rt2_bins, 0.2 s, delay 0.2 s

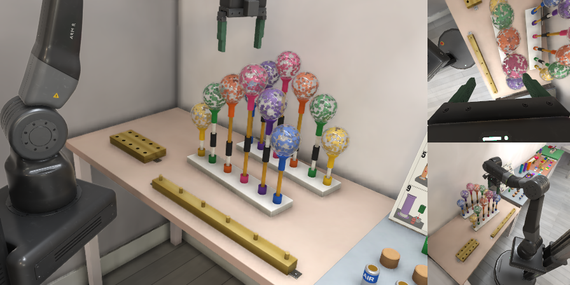R 459 -320 443, 0 0 -100, 82 -58 0, 100. Base. Camera -518 -669 661, 83 35 -43, 41 -91 4

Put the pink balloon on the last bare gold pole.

1 128 128 128 128 128 128 23 128 128 128
